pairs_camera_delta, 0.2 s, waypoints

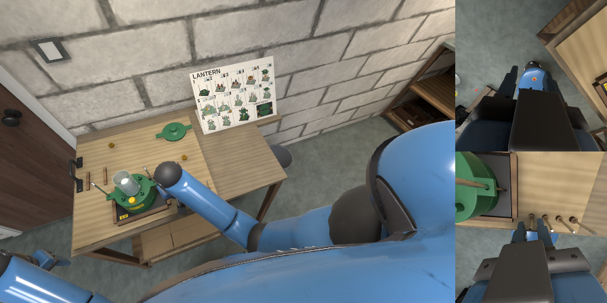R -189 154 755, -12 41 91, 82 -48 32, 26. L -538 378 629, -8 53 84, 52 -70 49, 54. Base. Camera 815, 0 -56 -83

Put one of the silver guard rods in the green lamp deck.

R: position x=-1 y=+0 z=-1 rotation rx=+0.1 ry=-0.1 rz=+0.1 grip=-26 | L: position x=+0 y=+0 z=+0 | base forward=-1 left=+0 turn_left=+0.0
